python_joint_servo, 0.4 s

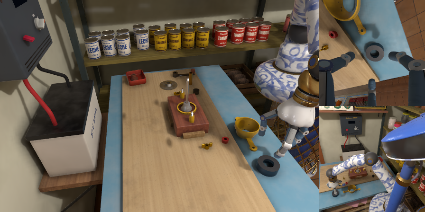R joints -39 40 26 91 -34 52 -40, 387 428 107, 19 0 -98, -49 87 -10, 81, tips 0 -49 147, 42 24 147, -42 24 147. Torso joints 554. Base. Camera 771 828 593, -9 -80 -60, -99 14 -5
arm.servo_j([-0.674, 0.690, 0.461, 1.582, -0.590, 0.906, -0.701])
arm.gripper.move(0.081)
arm.move_thumb(0.000, -0.049, 0.147)
arm.move_index(0.042, 0.024, 0.147)
arm.move_middle(-0.042, 0.024, 0.147)
torso.move(0.554)
base.move(0.000, 0.000, 0.000)

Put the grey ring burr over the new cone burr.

arm.servo_j([-0.703, 0.764, 0.441, 1.572, -0.611, 0.855, -0.667])
